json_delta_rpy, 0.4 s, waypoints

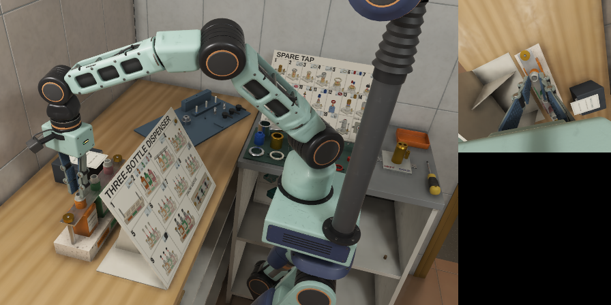R 560 248 1033, 1 -1 -100, 100 -9 1, 22. Base. Camera -11 902 1722, 23 -79 -57, -95 -32 7

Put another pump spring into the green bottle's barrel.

{"arm": {"position": {"x": 12.6, "y": -134.3, "z": 28.0}, "rotation": {"roll": 1.0, "pitch": -0.2, "yaw": -11.0}}}
